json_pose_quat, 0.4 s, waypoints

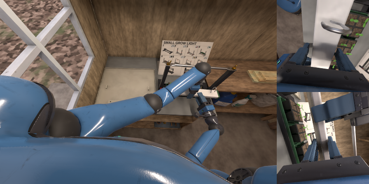R 542 -285 165, 91 42 -1, 1 0 100, 30. L 549 -213 171, 2 -9 -100, 98 17 0, 75. Base. Camera 96 18 792, 49 14 -86, 27 -96 0
{"right": {"position": [0.542, -0.285, 0.165], "rotation": [0.379, 0.382, 0.598, 0.594], "gripper": 0.030}, "left": {"position": [0.549, -0.213, 0.171], "rotation": [0.034, 0.642, 0.765, -0.028], "gripper": 0.075}, "base": [0.000, 0.000, 0.000]}

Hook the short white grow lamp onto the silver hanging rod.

{"right": {"position": [0.541, -0.285, 0.166], "rotation": [0.380, 0.381, 0.596, 0.596], "gripper": 0.000}, "left": {"position": [0.545, -0.201, 0.263], "rotation": [0.109, 0.626, 0.770, -0.050]}}
